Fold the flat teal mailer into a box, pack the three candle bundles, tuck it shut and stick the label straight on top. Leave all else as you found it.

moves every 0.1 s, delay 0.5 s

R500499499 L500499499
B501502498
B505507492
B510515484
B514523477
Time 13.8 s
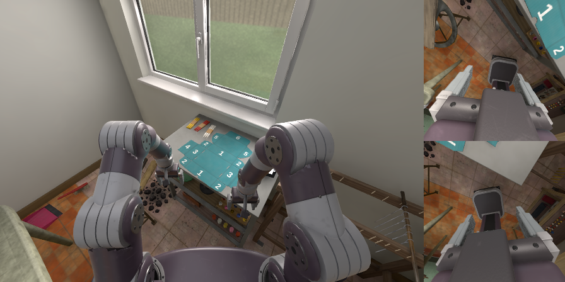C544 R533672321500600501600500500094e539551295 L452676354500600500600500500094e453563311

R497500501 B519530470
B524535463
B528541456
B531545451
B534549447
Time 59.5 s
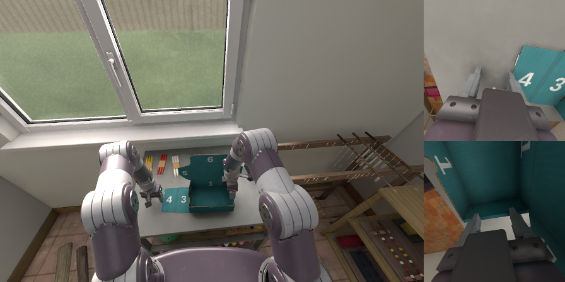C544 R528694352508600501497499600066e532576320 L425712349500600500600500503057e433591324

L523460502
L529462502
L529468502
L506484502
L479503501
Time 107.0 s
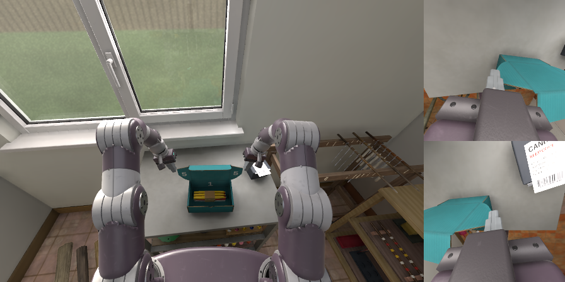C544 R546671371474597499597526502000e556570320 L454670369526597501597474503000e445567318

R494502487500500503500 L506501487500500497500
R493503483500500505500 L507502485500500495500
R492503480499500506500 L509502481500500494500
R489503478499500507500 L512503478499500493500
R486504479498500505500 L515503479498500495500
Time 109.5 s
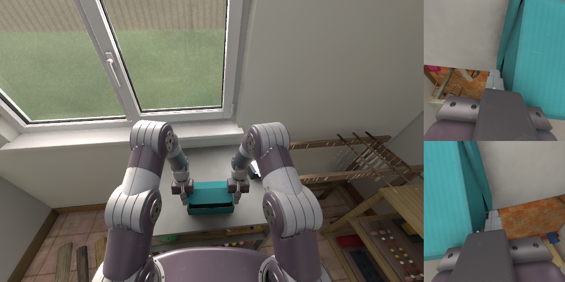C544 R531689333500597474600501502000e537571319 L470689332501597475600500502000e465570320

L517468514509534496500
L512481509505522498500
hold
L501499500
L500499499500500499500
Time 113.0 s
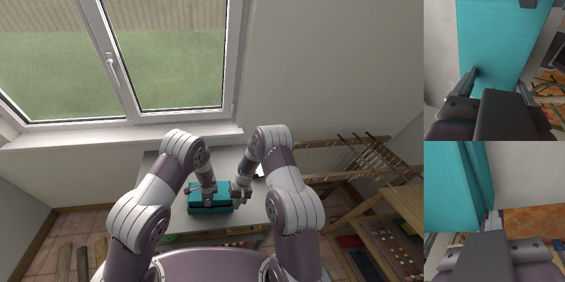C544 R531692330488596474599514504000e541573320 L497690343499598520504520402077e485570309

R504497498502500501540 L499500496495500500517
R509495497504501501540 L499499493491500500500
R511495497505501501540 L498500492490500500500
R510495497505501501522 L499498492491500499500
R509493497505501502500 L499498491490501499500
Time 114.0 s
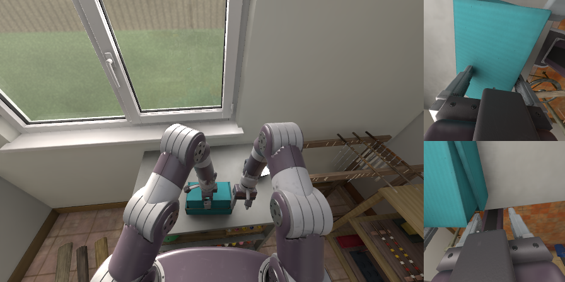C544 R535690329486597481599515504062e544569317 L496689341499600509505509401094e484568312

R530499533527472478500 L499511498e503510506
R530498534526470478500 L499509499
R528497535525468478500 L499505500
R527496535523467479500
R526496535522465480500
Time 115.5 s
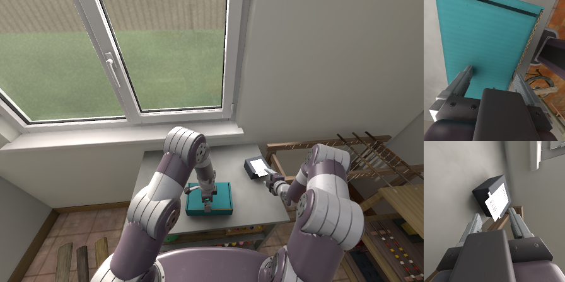C544 R577685372484553583497415553062e581587313 L496694339500600502504502400094e484573316

hold
hold
R498499500
hold
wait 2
R498504504500499500500 L499498499
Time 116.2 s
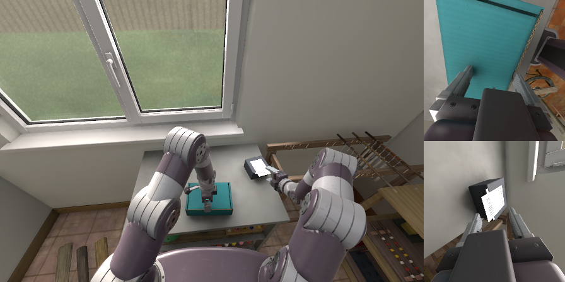C544 R580685375475550583486413548062e586589312 L497694339500600502504502400094e485573316

R497508509 L499492499
R496509513500499500500 L500485499
R495509515 L499481498
R495507512 L499487498
R496504507
R498501503
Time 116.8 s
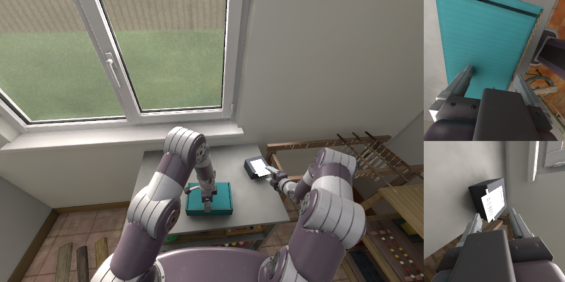C544 R580686376475550583486413548062e585590313 L497694339500600501504501400094e485572316

hold
hold
hold
hold
hold
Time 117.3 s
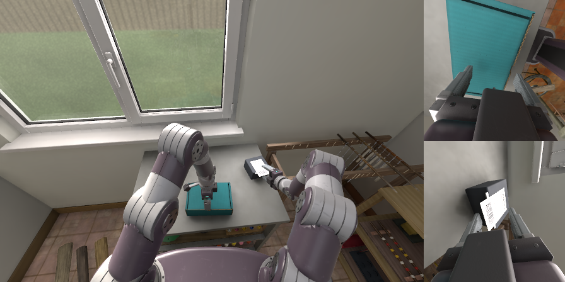C544 R578691382474550583485413548062e583596316 L497688339500600501504501400094e483568313

hold
L498500499
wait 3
R499498498500500500460 L491498506500500500460
R499497498500500500460 L482498513500500500460
R499498498500500500460 L475497519500500500460
R499499498500500500478 L470496523500500500460
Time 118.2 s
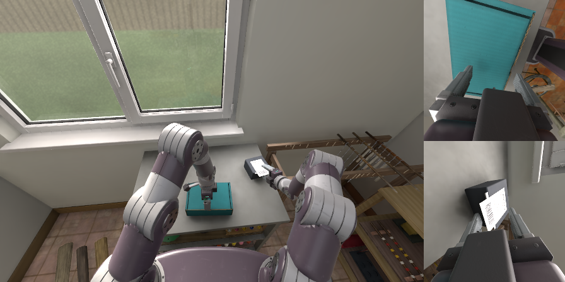C544 R578691382474550583485413548062e583596316 L496688339500600500504500400094e483568313

L467496525500500500460
R500497499 L468497524500500500478
R499493499 L473497521
R499488500 L479497515
R499478501 L488498508
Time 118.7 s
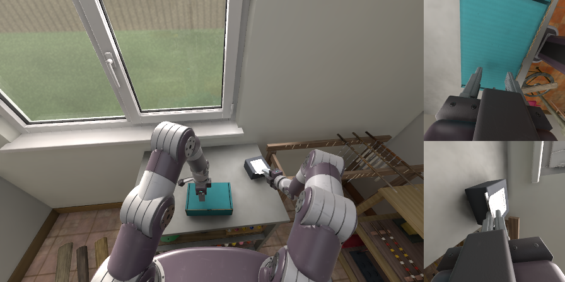C544 R578691382474550582485414548000e583595316 L488687345500600500504500400038e478568315

R497467502
R491457501 L499499499
R483456497499501499500 L499499499
R468469488497503499500
R454487480496504499500
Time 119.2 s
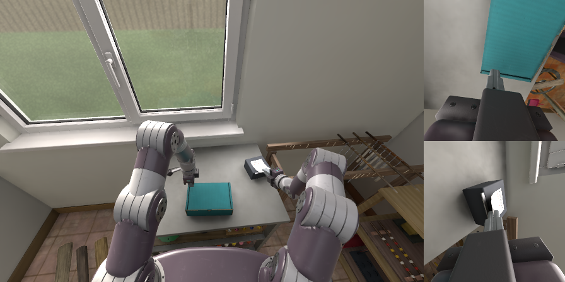C544 R578687382474550582485414548000e583593315 L475686356500600499504499400000e467570319

R448497476495505499500
R447499475495505499500
R448499474495504499500
R448499474495504500500
R448500474495504500500
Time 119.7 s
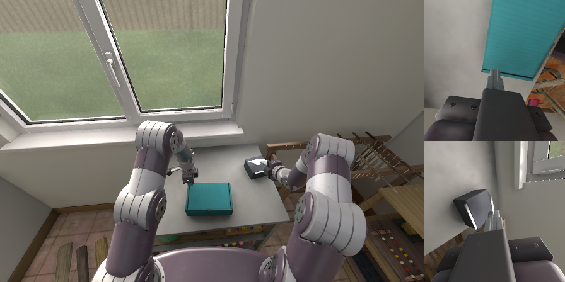C544 R567669379478553582486415551000e574574310 L474686357500600500504500400000e466570320

R449499475495504499500
R450499475495505499500
R449499475495505499500
R449499475495505499500
R451499475495504499500
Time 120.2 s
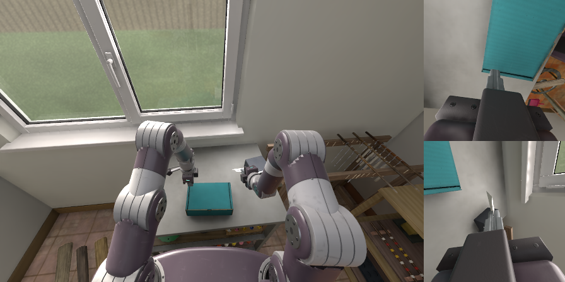C544 R539668366486561578491420560000e550566307 L474686357500600500504500400000e467570320

R458499479496503500500
R467500484497503500500
R482500491
hold
hold
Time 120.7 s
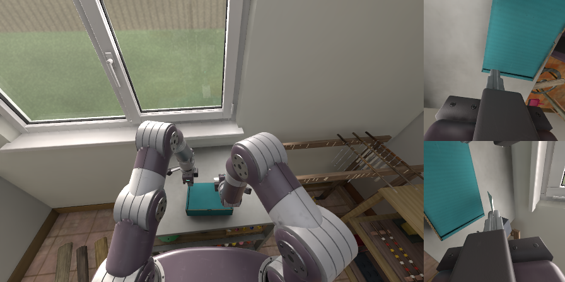C544 R512668353495568573495427568000e525562297 L474686357500600500504500400000e467570320

hold
hold
R500499499
R501499499 L501499499
hold
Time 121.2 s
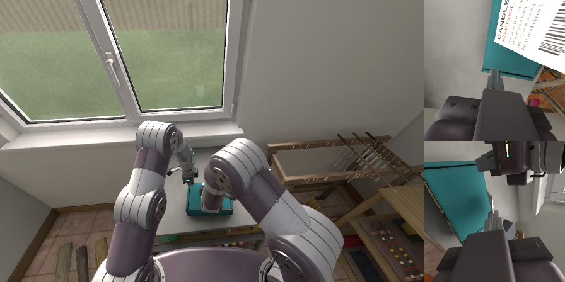C544 R500668347497571571497429570000e514561291 L475686357500600500504500400000e467571320

L501499499
hold
hold
R498509495500501500500
R496520490500502500500
R497524487
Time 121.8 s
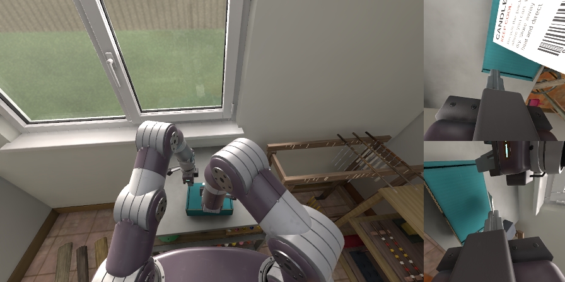C544 R500668347497570571497429570000e515561291 L475686357500600500504500400000e467571320

R499524486 L502499499
R501525486 L511500499
R502525488 L521501499
R501522491 L530502498
R501517494 L536503498500501500500
R501512496 L539504498
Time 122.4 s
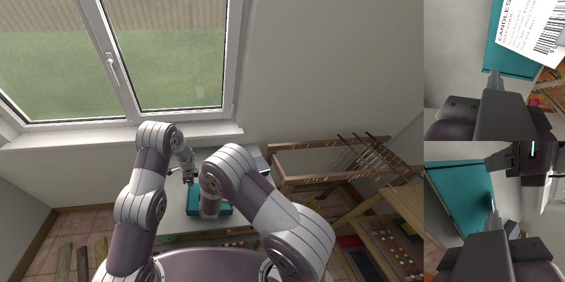C544 R499675344498571571498429570000e509567293 L475686357500600500504500400000e467570320

R500506498 L537505498500501500500
L527510498
L515514499
R500499499 L506515499
L501511499
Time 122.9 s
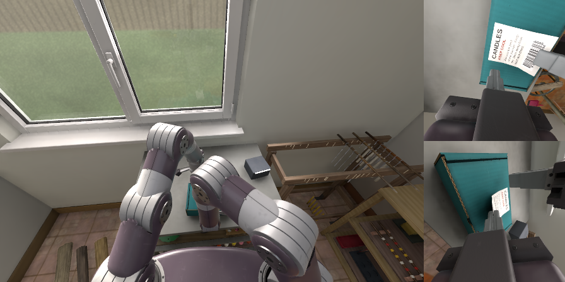C544 R499688339498570571498429570000e503579294 L487687357500600500503500400000e475573320

L500506499
hold
hold
R500500499499500499514
hold
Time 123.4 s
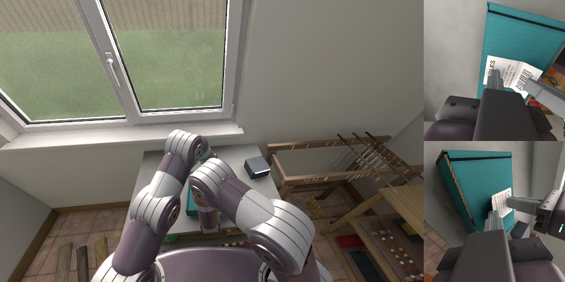C544 R499690339498571571498429570000e502580295 L499693356500600499502500400000e483579320

hold
hold
R501498499
R505495496
R510492493
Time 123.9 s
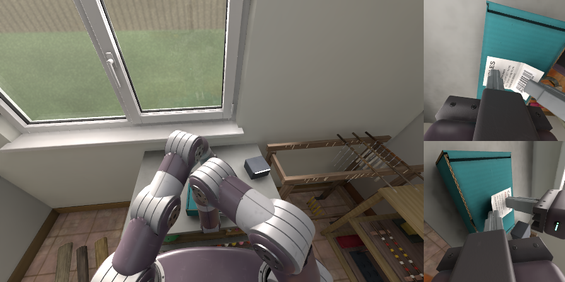C544 R499690339498571571499429571005e502581296 L499694357500600500502500400000e483580321

R518490495
R528489498 L500504499
R539487501 L500499499500500500500
R548485502 L500493496
R551483502 L500490483
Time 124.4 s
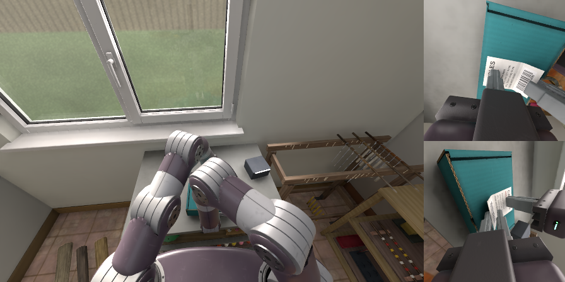C544 R500689338498571571498429571014e503580295 L499694357500600500502500400000e483580321

R549483501 L500492470
R541486501501501500500 L500499474
R532489501 L500506487
R517494501 L500509497
R505498501 L499509499
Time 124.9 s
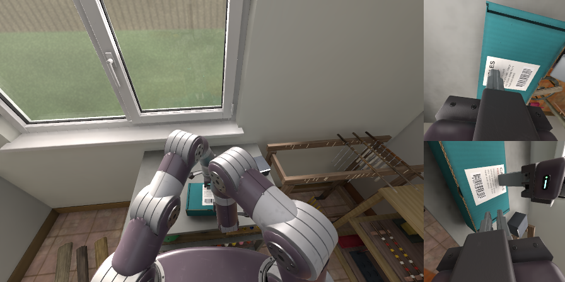C544 R517683337498571570498430571014e516573298 L499693356500600500502500400000e483578320

L499505499
R499500499500500500500 L499503499
L499498499
L499493496
L499490483
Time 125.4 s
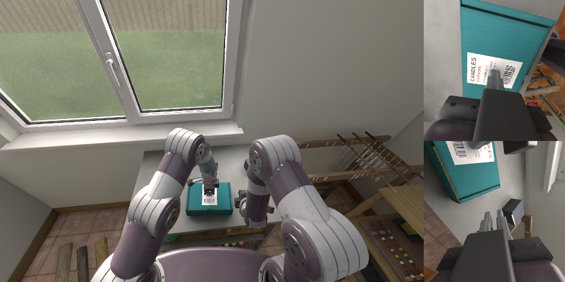C544 R536676338498571571499429571014e535567302 L499694347500600500502500400000e484575318

L500492470
L501500475
L500506488
L499509496
L500509499
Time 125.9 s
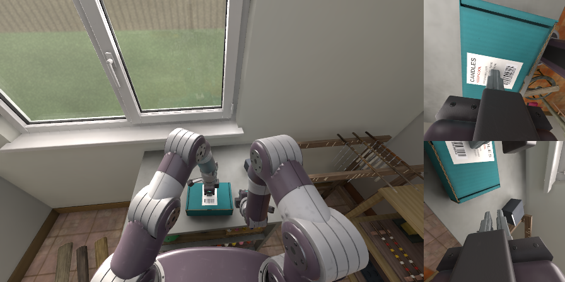C544 R536677338498571571499429571014e536567302 L499693346500600500502500400000e484575317

L500505499
L500503499
hold
hold
L500495499
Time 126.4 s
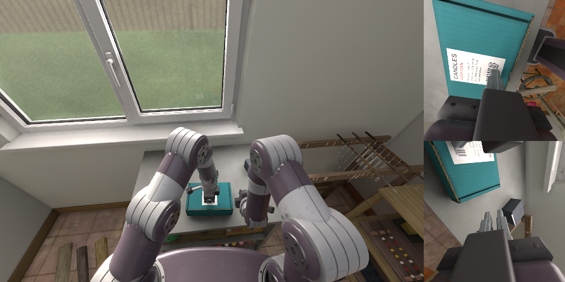C544 R536677339498571571499429571014e536567302 L499694338500600500502500400000e486573315

L500489499
L500489500
hold
hold
L500499499
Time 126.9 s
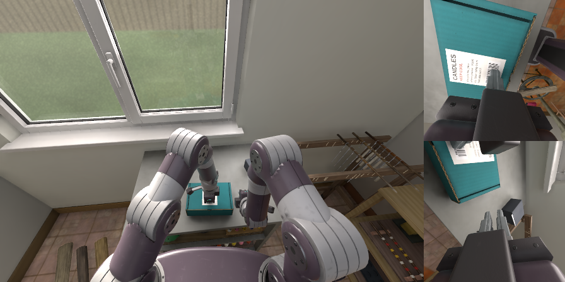C544 R536677339498571571499429571014e536567302 L499695338500600500502500400000e487573315

R500499499500500500540 L499497499500500500540
R500499499500500500540 L491488501500500500540
R499499499500500500540 L482478504500500500540
R499499499500500500540 L469472506500500500540
R499499499 L458471507500500500539
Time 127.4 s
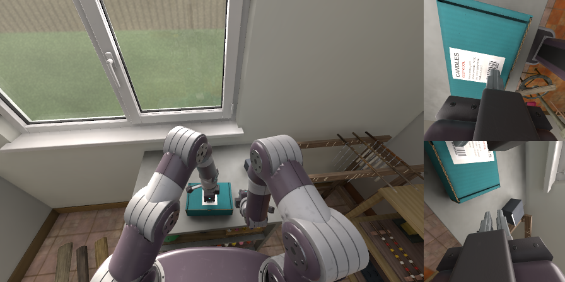C544 R536677338498571571499429571014e536567302 L499691338500600500502500400000e486570313

L451475508
L450481507
L456485506
L466488504
L481493502
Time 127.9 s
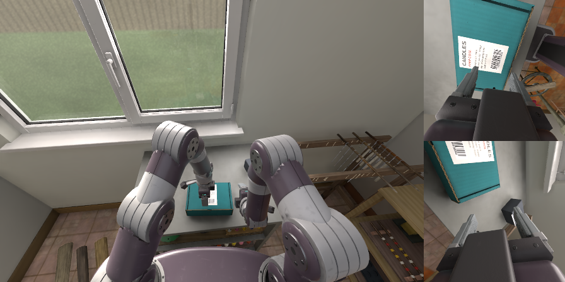C544 R536676338498571571499429571094e536567302 L492683339500600500502500400081e479564311

hold
hold
hold
hold
hold
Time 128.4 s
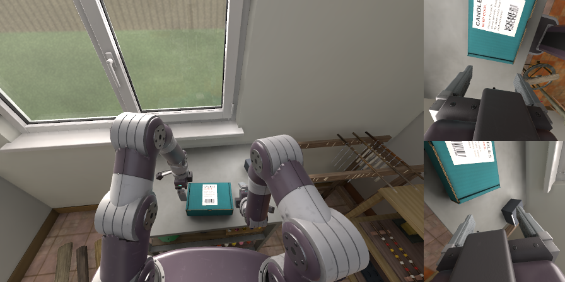C544 R536676338498571571499429571094e536567302 L469673343501600500502500400094e463556309

hold
hold
hold
hold
hold
